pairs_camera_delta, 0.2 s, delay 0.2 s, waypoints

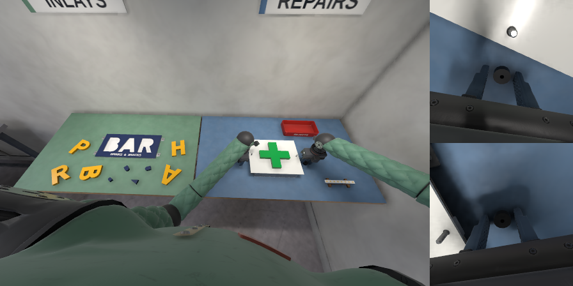R 542 115 950, 1 58 82, 100 4 -3, 42. L 151 105 960, 0 58 82, 16 81 -57, 42. Base. Camera 859, -1 -58 -82

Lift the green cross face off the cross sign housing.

R: position x=+0 y=-3 z=-5 rotation rx=-0.3 ry=-0.2 rz=+0.1 | L: position x=-1 y=-3 z=-5 rotation rx=+0.1 ry=+0.3 rz=-0.2 | base forward=+0 left=+0 turn_left=+0.0
